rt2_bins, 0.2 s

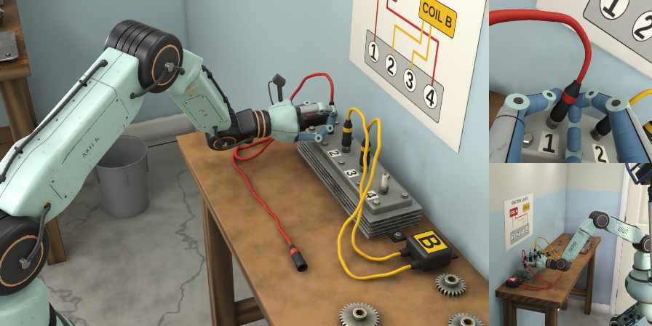R 683 268 112, 99 -15 -6, -15 -99 -3, 10, tips 0 -20 145, 9 7 140, -1 7 138. Base. Camera 31 -821 859, 31 76 -57, 92 -40 -3

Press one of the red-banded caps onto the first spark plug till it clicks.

0 128 128 137 128 128 128 196 128 126 130 129 128 130 127 129 130 128 128 128
